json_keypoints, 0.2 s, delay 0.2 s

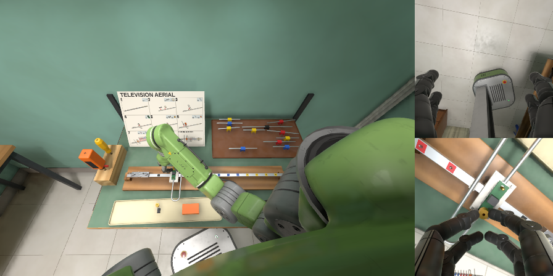R 466 -18 81, 8 1 -100, -22 98 0, 11, tips 18 -13 146, 18 14 146, -18 8 144, -18 -9 144. L 20 541 134, 0 0 -100, 96 -28 0, 126, tips 18 74 147, 18 -74 147, -18 -74 147, -18 74 147. Base. Head -25 55. Camera 97 -29 774, 52 -24 -82, -42 -91 0
{"right": {"points": [456.3, -19.5, 200.9, 469.0, -32.9, 81.3, 462.2, -2.7, 81.2], "thumb": [18.2, -13.3, 146.2], "index": [18.4, 13.6, 146.2], "middle": [-18.4, 8.1, 144.2], "ring": [-18.4, -8.7, 144.0]}, "left": {"points": [19.6, 541.0, 254.1, 89.6, 520.8, 134.0, -50.6, 561.9, 134.2], "thumb": [18.4, 74.0, 146.6], "index": [18.4, -74.1, 146.5], "middle": [-18.4, -74.1, 146.5], "ring": [-18.4, 74.1, 146.5]}, "base": [0.0, 0.0, 0.000], "head": [-0.436, 0.961]}

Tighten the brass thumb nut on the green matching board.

{"right": {"points": [454.7, -25.0, 201.2, 459.3, -37.8, 81.5, 467.6, -19.6, 81.6], "thumb": [18.2, -4.8, 143.4], "index": [18.4, 0.6, 141.2], "middle": [-18.4, 0.8, 141.7], "ring": [-18.4, -1.7, 142.0]}, "base": [0.1, 0.0, 0.000]}
